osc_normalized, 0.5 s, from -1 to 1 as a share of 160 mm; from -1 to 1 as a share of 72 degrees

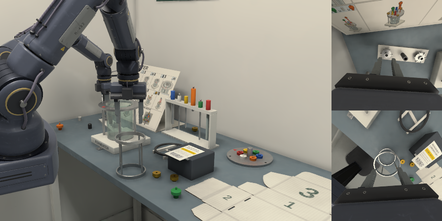R 416 -50 951, 0 0 -100, 87 -50 0, 62. L 539 533 843, 0 0 -100, 0 -100 0, 27. Base. Camera -10 -1057 1290, 47 84 -27, 87 -49 0

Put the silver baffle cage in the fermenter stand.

[-0.004, -0.003, -0.049, 0.000, 0.000, 0.000, -0.12, 0.001, 0.002, -0.002, 0.000, 0.000, 0.000, 0.51, 0.000, 0.000, 0.000]
